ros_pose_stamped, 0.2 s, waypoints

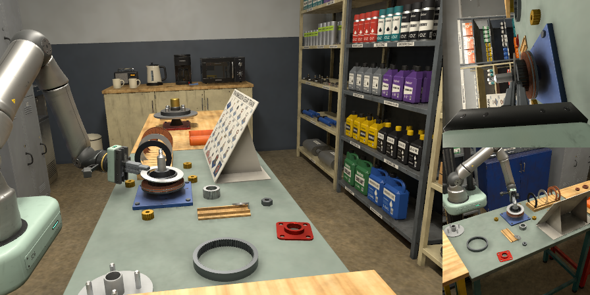R 347 327 901, 90 -42 -12, -11 5 -99, 3. Base. Camera 474 -727 1247, 10 96 -26, 99 -11 -3
pose: {position: {x: 0.3466, y: 0.3267, z: 0.9011}, orientation: {x: -0.402, y: 0.631, z: -0.559, w: 0.358}}
gripper: {position: 0.0025}
base: {forward: 0.0000, left: 0.0000, turn_left: 0.000}

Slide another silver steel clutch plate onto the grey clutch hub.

pose: {position: {x: 0.3466, y: 0.3267, z: 0.8890}, orientation: {x: -0.402, y: 0.631, z: -0.557, w: 0.359}}
gripper: {position: 0.0003}
base: {forward: 0.0000, left: -0.0007, turn_left: 0.000}
